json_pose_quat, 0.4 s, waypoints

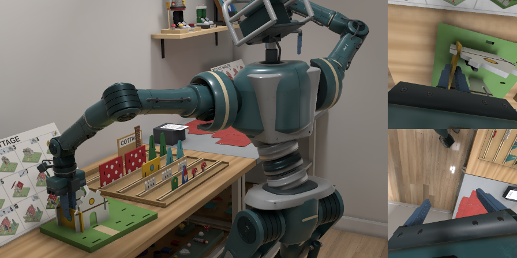R 361 -328 1257, 1 0 -100, 58 82 0, 110. L 216 623 870, 0 0 -100, 36 -93 0, 14. Base. Camera -1243 1032 1510, 83 -49 -26, -51 -86 -3
{"right": {"position": [0.361, -0.328, 1.257], "rotation": [0.003, 0.302, 0.953, -0.002], "gripper": 0.110}, "left": {"position": [0.216, 0.623, 0.870], "rotation": [0.001, 0.983, 0.182, 0.000], "gripper": 0.014}, "base": [0.000, 0.000, 0.000]}

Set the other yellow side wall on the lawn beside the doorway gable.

{"right": {"position": [0.361, -0.328, 1.258], "rotation": [0.000, 0.298, 0.954, -0.002]}, "left": {"position": [0.220, 0.613, 0.906], "rotation": [0.001, 0.984, 0.178, 0.001]}}
